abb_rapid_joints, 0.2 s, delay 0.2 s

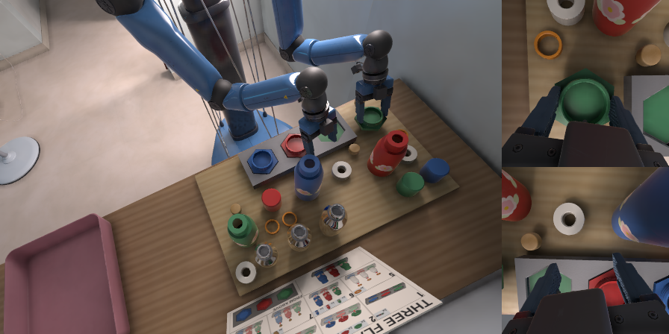R joints -43 25 96 -9 -108 28, 492 119 106, 27 5 -96, 20 -98 1, 76. L joints 25 -1 123 13 -102 -31, 454 333 65, 39 -7 -92, -19 -98 0, 70. Torso joints 635. Base. Camera 824 -145 829, -45 5 -89, 41 90 -15
T_ROB_R: MoveAbsJ [-42.7,25.1,96.4,-9.1,-107.7,27.6], vmax, fine, tool0;
T_ROB_R: g_MoveTo 76.0;
T_ROB_L: MoveAbsJ [24.8,-1.4,123.1,13.4,-102.1,-30.9], vmax, fine, tool0;
T_ROB_L: g_MoveTo 70.5;
Set_torso [635.1];
Set_base [0.0,0.0,0.0];

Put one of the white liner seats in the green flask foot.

T_ROB_R: MoveAbsJ [-38.1,37.7,68.7,-1.1,-95.5,5.7], vmax, fine, tool0;
T_ROB_L: MoveAbsJ [8.8,-5.9,134.0,6.9,-105.7,-14.0], vmax, fine, tool0;
T_ROB_L: g_MoveTo 63.9;
Set_base [0.0,0.1,0.0];
